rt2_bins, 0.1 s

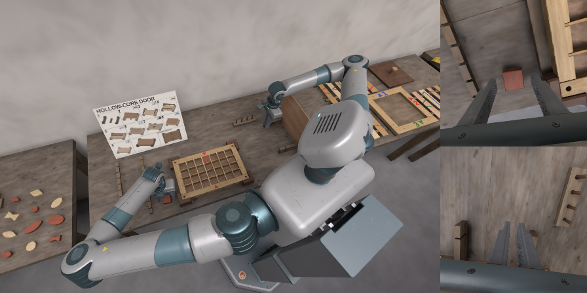R 464 -298 942, 0 0 -100, 97 -26 0, 14. L 431 368 859, -1 1 -100, -38 -93 0, 64. Base. Camera 15 349 1904, 42 -31 -85, -57 -82 2

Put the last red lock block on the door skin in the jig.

0 128 128 128 128 128 128 227 128 128 128 128 128 128 127 128 128 128
